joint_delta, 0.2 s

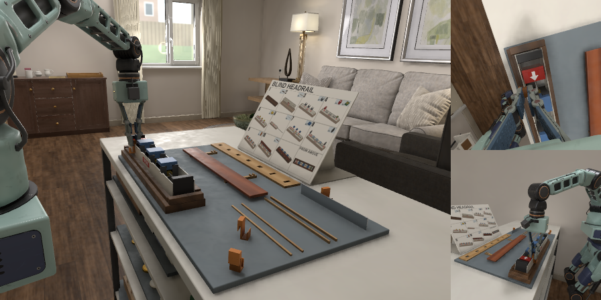R joints -60 63 -24 52 19 73 -39, 454 488 93, -1 -8 -100, 99 -17 0, 9. Torso joints 394. Base. Camera 41 -501 371, 60 75 -28, 79 -62 2

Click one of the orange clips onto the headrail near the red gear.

R502508501483500507504491 B500500500
